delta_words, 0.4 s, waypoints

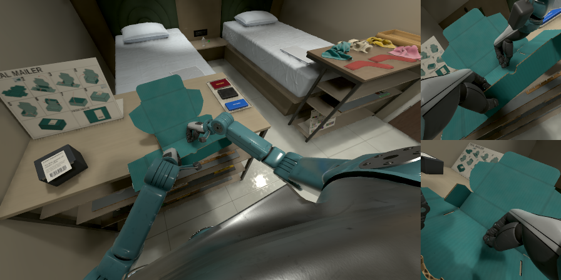R -97 546 405, -33 93 -13, -65 -12 75, 0, tips 14 48 122, 21 51 126, 4 45 120. L -125 519 261, 14 98 10, 45 3 -89, 5, tips 16 -43 123, 21 -66 124, 4 -60 125. Base. Head -27 53. Camera 562, 0 80 60, 100 0 0

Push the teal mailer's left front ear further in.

R down 15 near 5 tipnear 1t505524487i498479490m501497500 L left 1 down 1 away 2 tipaway 0 close 4t501488496i500503499m500508498 B500500500
